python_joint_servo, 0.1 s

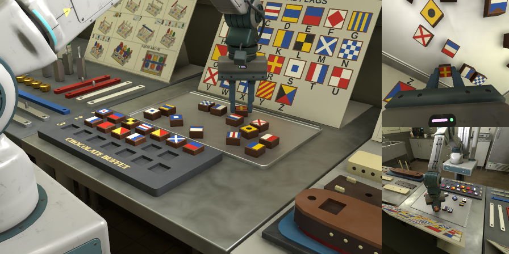R joints -8 60 8 66 -9 55 -27, 702 133 25, 1 -1 -100, -69 73 -1, 29. Torso joints 527. Camera -62 -542 423, 61 68 -41, 74 -67 -2
arm.servo_j([-0.135, 1.042, 0.137, 1.143, -0.153, 0.963, -0.466])
arm.gripper.move(0.029)
torso.move(0.527)

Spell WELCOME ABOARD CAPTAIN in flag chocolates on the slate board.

arm.servo_j([-0.135, 1.036, 0.137, 1.143, -0.153, 0.968, -0.466])
arm.gripper.move(0.000)
